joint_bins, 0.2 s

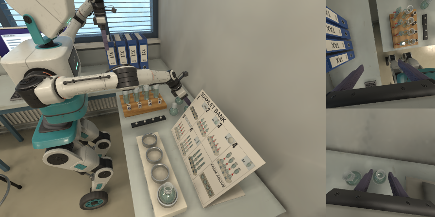R joints 97 10 -124 56 -95 43 57, 737 -120 79, 58 0 -82, -1 -100 0, 58. L joints 137 67 -94 117 -53 115 -121, 300 299 352, 0 0 -100, 0 -100 0, 128. Torso joints 324. Base. Camera 322 -805 672, 25 73 -63, 95 -31 2

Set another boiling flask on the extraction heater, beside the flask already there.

128 128 128 127 129 128 127 35 128 128 128 128 128 128 128 255 128 128 128 128
